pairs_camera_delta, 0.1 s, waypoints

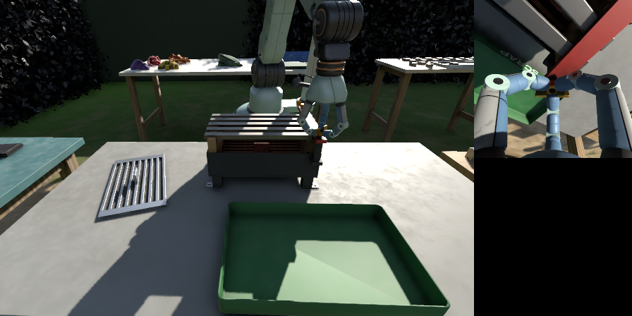R 213 -60 619, 4 87 50, 99 -10 9, 11, tips 0 -13 132, 10 5 132, -13 7 132. Base. Camera 451, -2 -87 -50

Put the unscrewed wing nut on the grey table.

position x=+0 y=-1 z=-1 grip=-11 thumb thumb_x=+0 thumb_y=+5 thumb_z=-3 index index_x=-7 index_y=-3 index_z=-4 middle middle_x=+8 middle_y=-4 middle_z=-5 | base forward=+0 left=+0 turn_left=+0.0
